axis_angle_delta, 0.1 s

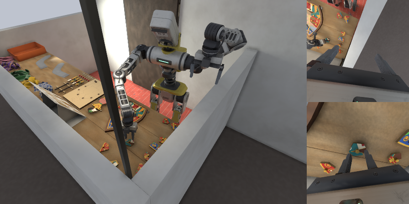R 562 -21 59, 13 5 -99, -34 94 1, 38. L 377 339 539, 0 0 -100, 0 100 0, 110. Base. Camera 1062 454 960, -65 -37 -66, -49 87 -1

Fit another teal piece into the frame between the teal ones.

right position: 0.9 0.3 -2.2; rotation: -0.26 -0.96 -0.10 0.8
left position: 0.0 0.0 0.0
base: 0.0 0.0 0.0
